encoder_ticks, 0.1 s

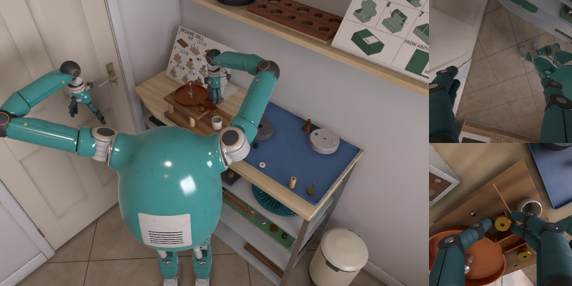R joints 116 55 -101 90 -66 76 32, 500 -152 146, 0 0 -100, -94 -34 0, 29, tips 0 -23 145, 12 25 146, -12 23 146. L joints 80 121 -50 131 -57 94 -74, 251 378 239, 0 -1 -100, -35 -94 1, 126, tips 0 75 145, 12 -74 147, -12 -74 147. Torso joints 481. Base. Camera -796 -186 1198, 69 2 -73, 2 -100 0
3363,2670,898,3071,1296,2913,2414,29,0,-23,145,12,25,146,-12,23,146,2961,3424,1482,3543,1399,3115,1204,126,0,75,145,12,-74,147,-12,-74,147,481,0,0,2048

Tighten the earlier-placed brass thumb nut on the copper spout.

3363,2668,899,3070,1297,2913,2415,29,0,-23,145,12,23,146,-12,24,146,2961,3425,1481,3543,1399,3115,1203,126,0,75,145,12,-74,147,-12,-74,147,481,0,0,2048
